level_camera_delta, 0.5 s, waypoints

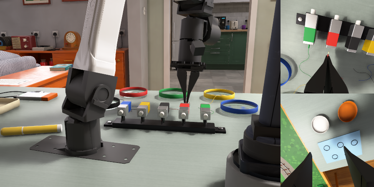R 561 98 590, 1 100 3, -95 0 32, 75. L 106 170 608, -8 98 -16, -98 -4 21, 2. Camera 217, -1 24 97, 100 2 0

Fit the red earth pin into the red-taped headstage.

R500500500 L499500496498500497498
